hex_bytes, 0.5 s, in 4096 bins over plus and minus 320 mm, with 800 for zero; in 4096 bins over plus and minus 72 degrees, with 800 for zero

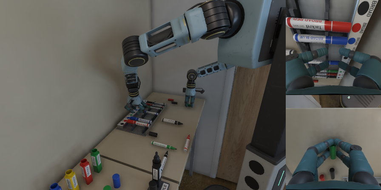R 313 561 1092, 0 100 0, -42 0 -91, 0, tips 18 -5 131, 19 7 131, -19 14 131, -19 -16 131. L -57 516 923, 7 98 17, -93 0 36, 21, tips 19 19 109, 19 -19 109, -19 -18 109, -19 19 109. Base. Camera 576, -2 40 92, 100 4 0

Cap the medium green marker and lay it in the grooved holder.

7FF801800800800800FFF8008137FA8007DC7F18007D77F28008237F28097FD7FA807805812CE1800800800800800800800800800800800800800800800
